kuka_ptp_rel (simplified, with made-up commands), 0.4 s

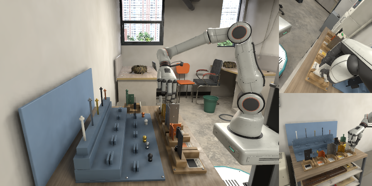R joints 33 10 102 -1 112 -165, 467 -110 47, 3 9 -100, 2 100 9, 0, tips 21 57 176, 33 75 178, 9 76 177, -14 61 80, -31 59 72. Torso joints 350. Base. Camera 675 801 359, -3 -96 -29, -100 4 0

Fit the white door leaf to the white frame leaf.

PTP_REL {A1 -0.03, A2 0.45, A3 0.74, A4 0.71, A5 -1.40, A6 0.04}
